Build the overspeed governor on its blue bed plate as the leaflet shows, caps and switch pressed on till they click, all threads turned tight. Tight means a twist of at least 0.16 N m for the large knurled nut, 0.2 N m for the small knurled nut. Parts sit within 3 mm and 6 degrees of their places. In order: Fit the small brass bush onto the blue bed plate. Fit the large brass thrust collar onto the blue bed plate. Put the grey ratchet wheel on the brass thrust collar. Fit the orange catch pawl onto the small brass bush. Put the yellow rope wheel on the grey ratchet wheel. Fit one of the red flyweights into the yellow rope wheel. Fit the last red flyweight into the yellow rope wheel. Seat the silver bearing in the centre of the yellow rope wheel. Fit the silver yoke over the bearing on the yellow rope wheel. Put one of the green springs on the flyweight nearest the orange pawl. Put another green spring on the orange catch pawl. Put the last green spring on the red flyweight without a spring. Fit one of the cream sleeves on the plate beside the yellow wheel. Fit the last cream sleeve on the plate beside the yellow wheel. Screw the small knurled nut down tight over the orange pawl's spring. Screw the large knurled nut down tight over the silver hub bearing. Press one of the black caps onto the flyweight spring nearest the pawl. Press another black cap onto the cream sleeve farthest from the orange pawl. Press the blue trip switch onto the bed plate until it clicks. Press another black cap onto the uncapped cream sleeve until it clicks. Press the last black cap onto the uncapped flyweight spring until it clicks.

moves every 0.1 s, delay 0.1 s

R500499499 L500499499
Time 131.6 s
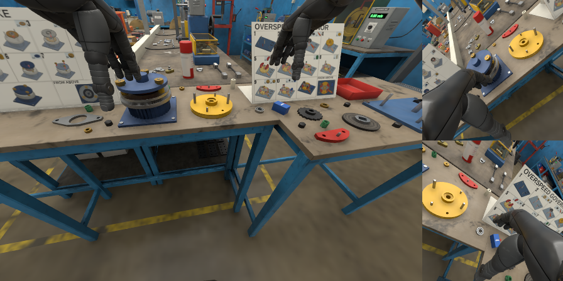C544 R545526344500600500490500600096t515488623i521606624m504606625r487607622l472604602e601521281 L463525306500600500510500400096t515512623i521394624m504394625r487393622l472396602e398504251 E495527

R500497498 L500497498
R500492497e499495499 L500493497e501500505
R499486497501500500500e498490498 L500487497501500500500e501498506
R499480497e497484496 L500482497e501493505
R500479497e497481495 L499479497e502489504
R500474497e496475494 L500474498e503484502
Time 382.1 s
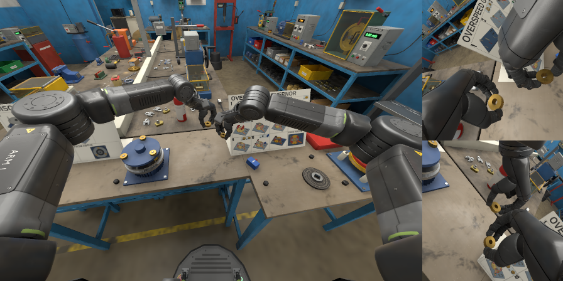C546 R512600355500600500448500585018t515531624i524565625m506563625r490543556l478542551e594558306 L494601375500600500430499428026t515474624i524432625m506433625r490457556l478458551e413547307 E500545

B472438470
B473441471
B475445473
B477450475
B481456478
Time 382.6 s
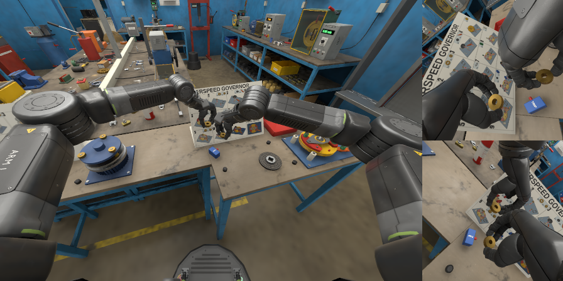C546 R512600355500600500448499585018t515531624i524565625m506563625r490543556l478542551e594558305 L494601375499600500430499428026t515474624i524432625m506433625r490457556l478458551e414547308 E500545

B484463482
B487471486
B490479490
B495487494
B499494497
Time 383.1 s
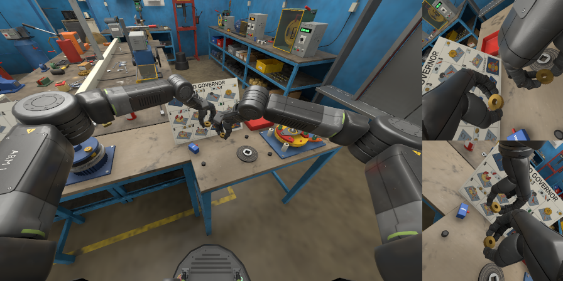C546 R511600355500600500448499585018t515531624i524565625m506563625r490543556l478542551e595558305 L493601376499600500430499428026t515474624i524432625m506433625r490457556l478458551e416547308 E500545

B504494496
B510488492
B517479486
B523470480
B529462475
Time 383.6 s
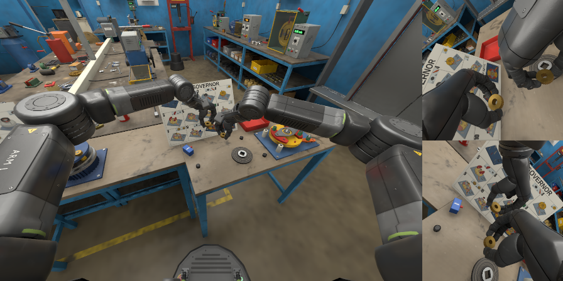C546 R513600355501600501448500585018t515531624i524565625m506563625r490543556l478542551e598558304 L495601376500600500430500428026t515474624i524432625m506433625r490457556l478458551e419547307 E500545

Lt502486496 B534455471
B537451468
B539447465
B541444463
B543442462
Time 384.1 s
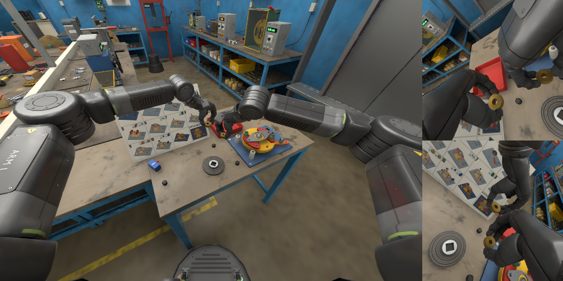C546 R512600355500600500448500585018t515531624i524565625m506563625r490543556l478542551e599558304 L495601375500600500430500428026t516473624i524431625m506433625r490457556l478458551e419547308 E500545

B542444463
B541445463
B539448465
B536451468
B532457472
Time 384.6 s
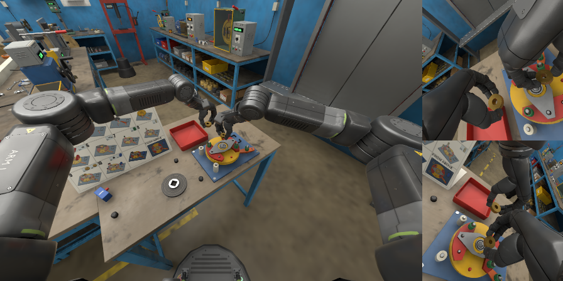C546 R512600354500600500448500585018t515531624i524565625m506563625r490543556l478542551e594558302 L494601375499600500430499428026t516473624i524431625m506433625r490457556l478458551e414546304 E500545

B528463476
B522471480
B516479486
B510488491
Ri498492498m500493497
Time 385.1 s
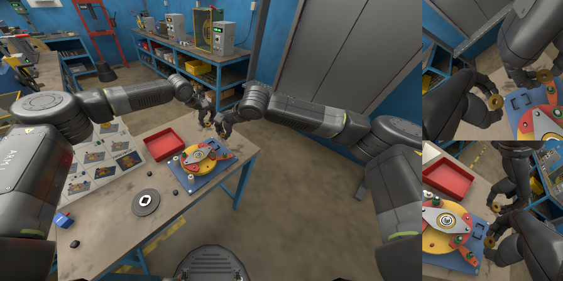C546 R511600354500600500448500585018t515531624i524565625m506563625r490543556l478542551e596557302 L493601375499600500430499428026t516473624i524431625m506433625r490457556l478458551e415546305 E500545

hold
hold
hold
hold
hold
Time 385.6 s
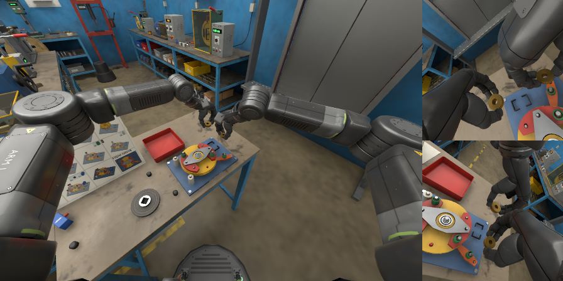C546 R512600355500600501448500585018t515530624i523564625m506563624r490543556l478542551e599558304 L494601375500600500430500428026t516473624i524431625m506433625r490457556l478458551e418547308 E500545

hold
hold
hold
hold
R500505499500487500500 L488493491500498500500
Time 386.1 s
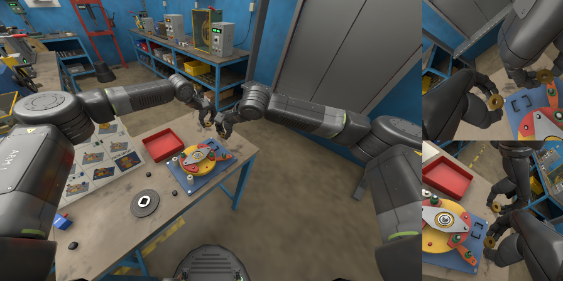C546 R512600355500600500448500585018t515530624i523564625m506563624r490543556l478542551e598558303 L494601375500600500430499428026t516473624i524431625m506433625r490457556l478458551e418547307 E500545

R501512499500474500500 L475489482500496500500
R502516499500464500500 L459490472500494500500
R501515499500460500500 L450496464500492500500
R501514500500458500500 L444501461500490500500e447494466
R500512500500457500500 L447504463500491500500e453497465
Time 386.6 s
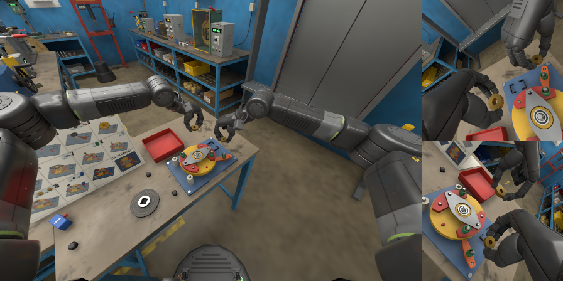C546 R513607355500600500413500549018t515530624i523564625m506563624r490543556l478542551e600562302 L477599363500600500438500422026t516473624i524431625m506433625r490457556l478458551e402544299 E500545

R501512499500457500500 L460510472499493500500e466501472
R501512499500456501500 L475515482499495500500e480508483
R502513500500456501500 L489513491t500486496i498507498m500506498e492506493
R502512500500457500500
R502511500501457500500
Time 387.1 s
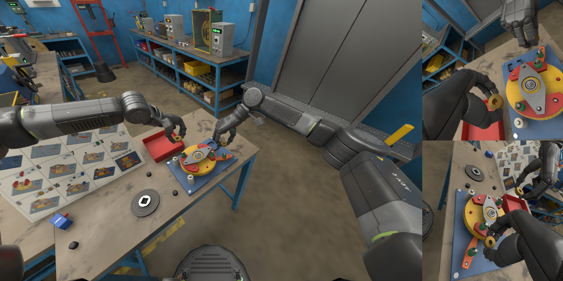C546 R514613355500600499403499476018t515530624i523564625m506563624r490543556l478542551e589568307 L463604353500600500445500416026t516473624i524431625m506433625r490457556l478458551e387545287 E500545

R502512499501457500500
R502513498500457500500
R502514498500458499500
R502515499501461499500
R502514500501467499500
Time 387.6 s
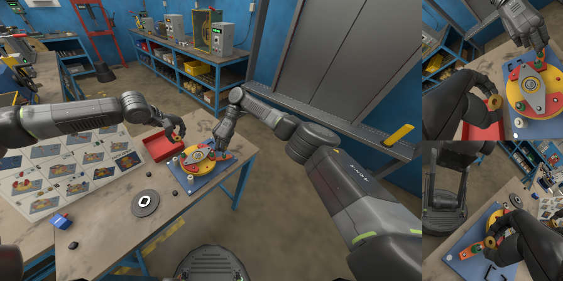C546 R514620355499600499445499417018t515530624i523564625m506563624r490543556l478542551e566569313 L463604353500600500445500416026t515473624i524431625m506433625r490457556l478458551e387544287 E500545

R502509499501479499500
hold
Rt500513496
hold
hold
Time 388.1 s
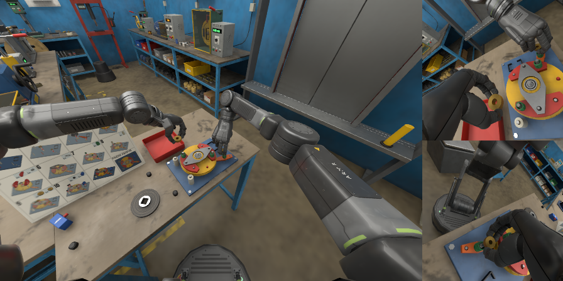C546 R515624355500600500467500406018t515530624i523564625m506563624r490543556l478542551e554568313 L463604353500600500445500416026t515473624i524431625m506433625r490457556l478458551e387544287 E500545

hold
R501499499
R502499499 L501499499
L502499500
hold
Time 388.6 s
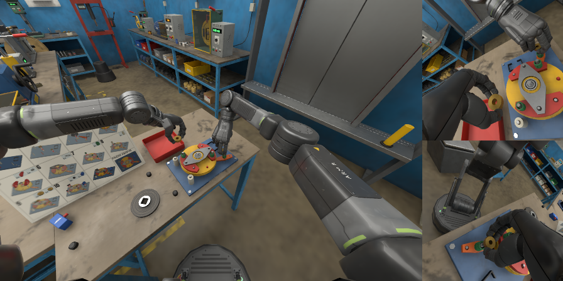C546 R515624356500600500467500406018t515530624i523564625m506563624r490543556l478542551e554568313 L463604353500600500445500416026t515473624i524431625m506433625r490457556l478458551e387544287 E500545

R502499498
hold
hold
R501499498500500498500
R501500498501500496500
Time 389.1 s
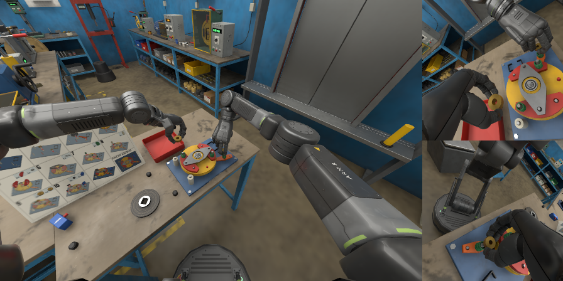C546 R515624356500600500467500406018t515530624i523564625m506563624r490543556l478542551e554568313 L463604353500600500445500416026t515473624i524431625m506433625r490457556l478458551e387545287 E500545

R501500498501500496500
R501500498501500496500
R501501498
R501503498
R502505499
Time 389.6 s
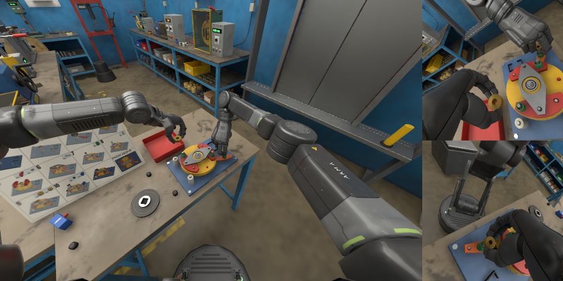C546 R515625355507600501467503406018t515530624i523564625m506563624r490543556l478542551e552568313 L463604353500600500445500416026t515473624i524431625m506433625r490457556l478458551e387545287 E500545

R501505499
R501505498
R501504498
R501503498 Lt500487497
R501502498
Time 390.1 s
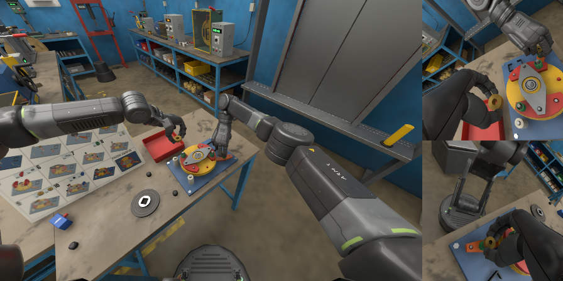C546 R515628355507600501467503406018t515530624i523564625m506563624r490543556l478542551e551569313 L463604353500600500445500416026t515473624i524431625m506433625r490457556l478458551e387545287 E500545

hold
hold
R502500499501524500500t501515496m500495498e529502501
R502500500501549500500
R503499499500563500500
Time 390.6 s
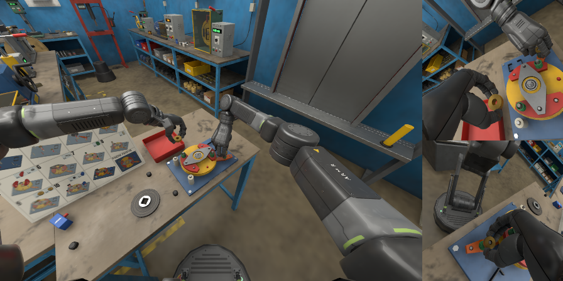C546 R515628356507600501449504414018t514530624i523564625m506563624r490543556l478542551e555570313 L464604353500600500445500416027t515474624i523432625m506433625r490457556l478458551e388545287 E500545

R503499499500565501500e572515483
R503499499500562501500
R503499499501560501500e557503478
R502500499501554501500t504513497
R502499499500549501500
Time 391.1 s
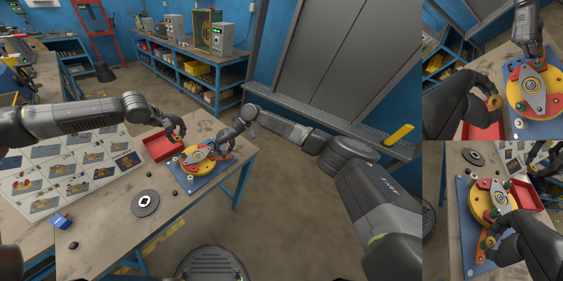C546 R515629356504600494400505504018t513531624i523564625m506564624r490543556l478542551e588575306 L463604353500600500445500416027t515474624i523432625m506433625r490457556l478458551e387545287 E500545

R502499499500545501500
R502500498500544500500 L501499499
R502500498501543500500
R501500498501543500500
R501500498500546500500
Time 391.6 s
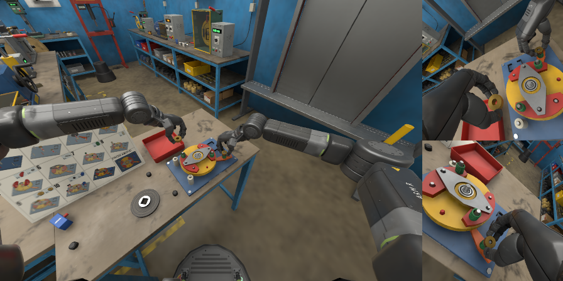C546 R515629355499600493431504573018t515531625i523565625m506563624r490543556l478542551e600572300 L463604353500600500445500416027t515474624i523432625m506433625r490457556l478458551e387545287 E500545

R501500498500549500500
R501500498500553499500
R501500498500559499500
R500500498500563499500
R500499498500564499500e448513517
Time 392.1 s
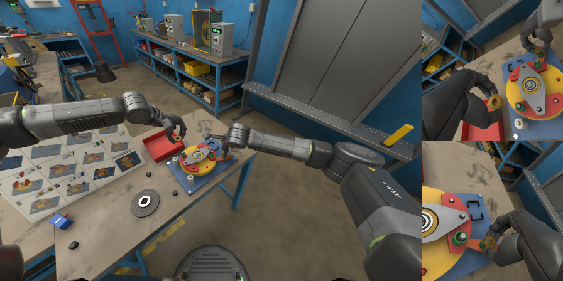C546 R515629355493600497516505599018t515531625i523565625m506563624r490543556l478542551e592578303 L463604353500600500445500416027t515474624i523432625m506433625r490457556l478458551e387545287 E500545

R500499498500564499500
R500500498500564498500e445497515
R500500498500564498500t501508498i499496499m500497499e449478516
R500500499500564498500t500501500i500499500m500499500e449463517
R501499499500553499500t500499500i500501500m500501500e461468511
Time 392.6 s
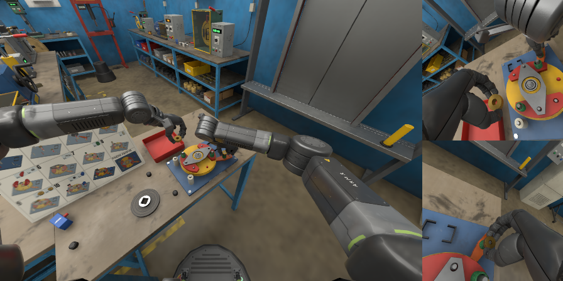C546 R515629355495600504595504530019t515530625i523564625m506563624r490543556l478542551e566578311 L463604353500600500445500416027t515474624i523432625m506433625r490457556l478458551e387545287 E500545

R501498499500530500500t501499500i500502500m500502500
Rt501499500i500503500m500502500
Ri500502500
R501499499500500500500i500500499
R501499499i500498500m500499500
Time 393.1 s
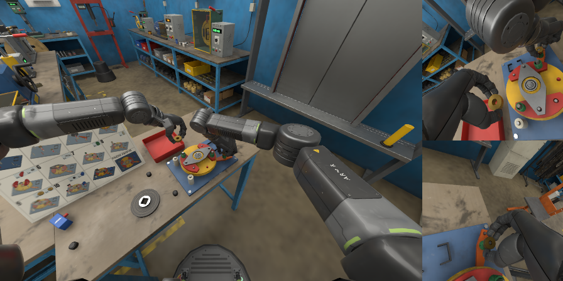C546 R515629355497600506600504493024t514527625i524567625m506566624r490543556l478542551e557570313 L464604353500600500445500416027t515474624i523432625m506433625r490457556l478458551e387545287 E500545

R500499499500498500500e499496501
R501499500497479498500t501500499e506482503
R501499501495457496500
R502498500496443496500
R501499499498440498500e538482498
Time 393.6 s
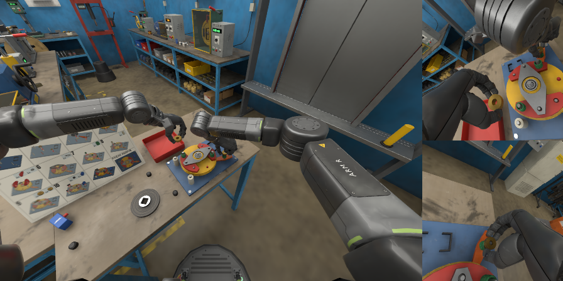C546 R515629355499600501595500530023t515527624i524566625m506565624r490543556l478542551e559565314 L464604353500600500445500416027t515474624i523432625m506433625r490457556l478458551e387544287 E500545

R502499499499440500500
R501499499500441500500
R501499498500441501500
R501499499500440501500t499500501
R501499499500440501500e546489482 Lt502486497i500506499
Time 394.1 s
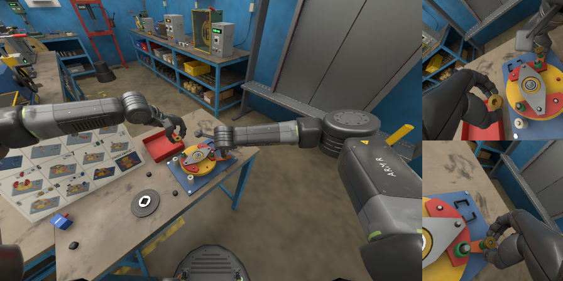C546 R515629355501600499521501598023t515527624i524566625m506565624r490543556l478542551e581558311 L463604353500600500445500416027t515474624i523432625m506433625r490457556l478458551e387545287 E500545

R501499499500441501500
R501498499500449501500
R500498499500460501500
R500499499500466501500e505488497 Le501500501
R500499499500467501500
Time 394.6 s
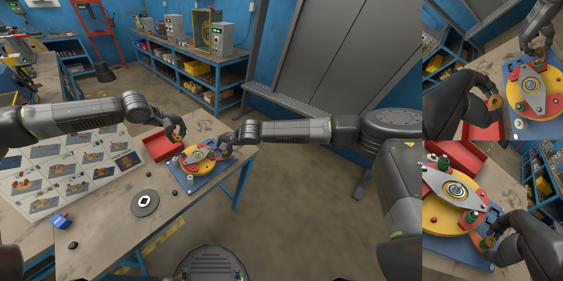C546 R515629355501600500438501579024t515526625i524567625m506565625r490543556l478542551e596553304 L463604353500600500445500416026t516473624i524431625m506433625r490457556l478458551e387544287 E500545

R501498500500469501500
R500498500500471501500i500498499
R500499499500471501500e502530499
R500499499500468500500m500499499e499541499
R501500499500462500500e490547501
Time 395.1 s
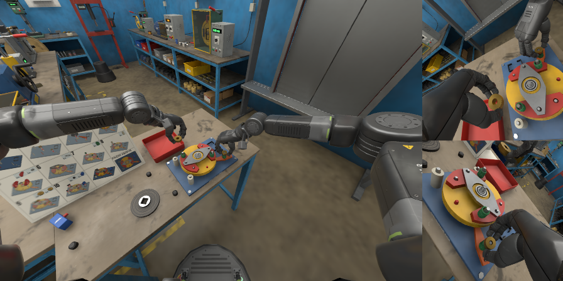C546 R515629355500600500407500537023t515526625i524565625m506565624r490543556l478542551e598555304 L463604353500600500445500416026t516473624i525431625m506433625r490457556l478458551e387545287 E500545

R501499499500457500500i500500501e478539506
R501500498500450500500
R500500498500444500500t500504499i500502500m500503501r500499503l500499502
R500499498500441500500t500508499i500501500r500497510l501497509
R500499498500441500500m500502501
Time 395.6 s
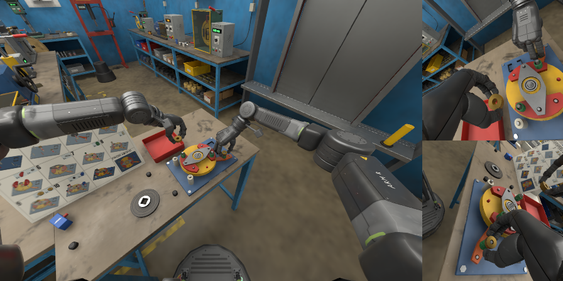C546 R515629355500600500410500455023t515528625i524566625m506566624r490542558l478541552e584571308 L463604353500600500445500416026t516473624i525431625m506433625r490457556l478458551e387545287 E500545

R500498499500470500500t500503499i500499500
R499498499500515499500t500506498i499497499m500498500r500500501l500500501e515498497
R501499499501549499500t500513496i499494499m500495499r500500497l501500498
R503498498501561499500t500516495i499494498m500494498e565499479
R501498497501558500500t503514496r500500497l501501497e553493480
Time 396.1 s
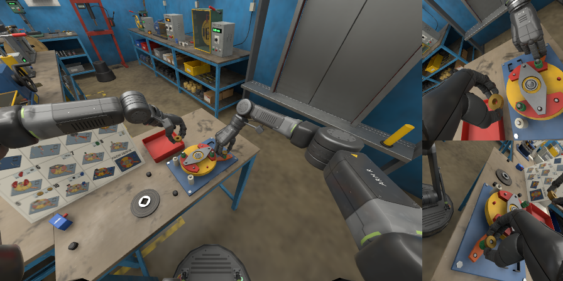C546 R516629355501600500409501459019t514531624i523565625m506565625r490540564l479539558e580571309 L463604353500600500445500416026t516473624i525431625m506433625r490457556l478458551e387545287 E500545

R500498498500551501500t504514496i499493498m500495498r500500497e539483485
R499498498501546501500t505513496l500500498e526467492
R499497498501540500500r500500497l500500498e516456496
R499497498501535500500l500500498
R499498499501530501500t505514496r500501497l500501498e499468502
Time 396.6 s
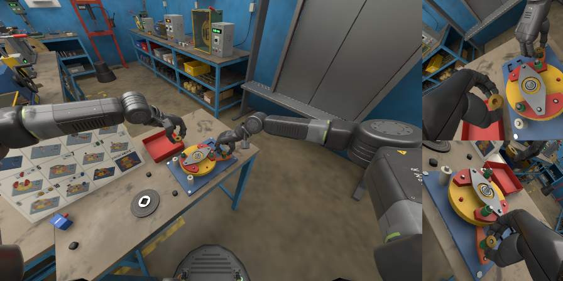C546 R515630355501600499408501538018t514531624i523565625m506565624r490540560l479539554e597560304 L463604353500600500445500416026t516473624i525431625m506433625r490457556l478458551e387545287 E500545

R500497498501529501500e494472503
R500498498501529500500m500496499r500501498l500501498
R499498498500532500500
R499498498500533500500
R499498499501535500500i499492498r500501499l500501499e491508506
